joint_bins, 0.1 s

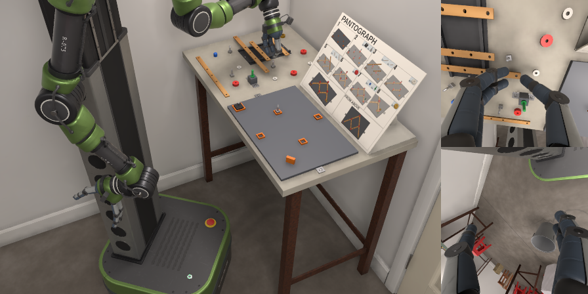R joints -14 -29 63 11 -105 14, -81 -236 718, -52 -11 -85, 85 -6 -52, 126, tips 0 -75 146, 12 74 147, -12 74 147. L joints 60 0 91 35 -100 73, 313 518 888, -1 9 -100, 65 -76 -7, 18, tips 0 18 145, 12 -17 147, -12 -17 147. Torso joints 779. Base. Camera 608 -1019 1869, -23 69 -69, 96 29 -4

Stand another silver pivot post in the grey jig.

124 128 128 132 128 130 255 128 128 128 128 128 128 128 128 128 132 131 119 127 130 121 36 128 128 128 128 128 128 128 128 128 128 128 128 128
